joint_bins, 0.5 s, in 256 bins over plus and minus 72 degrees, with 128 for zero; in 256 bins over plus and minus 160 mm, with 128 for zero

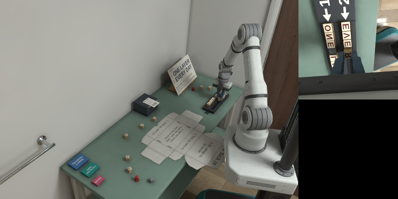R joints 74 37 113 0 30 40, 191 -468 55, 0 1 -100, -91 42 1, 17. Torso joints 516. Base. Camera 365 1089 1123, 15 -79 -59, -98 -19 1

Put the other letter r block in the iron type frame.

128 132 127 128 125 128 0 128 128 128 128
